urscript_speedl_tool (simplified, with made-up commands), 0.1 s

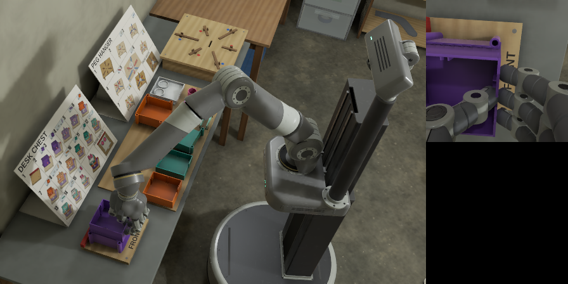R -142 1485 857, -3 100 2, 96 3 -29, 0, tips 0 -10 175, 30 9 177, 0 9 178, -30 9 177. Base. Camera 1608, 7 77 63, 100 -9 0

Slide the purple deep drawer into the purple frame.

speedl(in_tool([-0.001, 0.009, 0.093, 0.00, 0.00, 0.00]), a=5)
rq_move(254)
set_thumb([0.000, 0.000, 0.000])
set_index([0.000, 0.000, 0.000])
set_middle([0.000, 0.000, 0.000])
set_ring([0.000, 0.000, 0.000])
set_base([0.000, 0.000, 0.00])
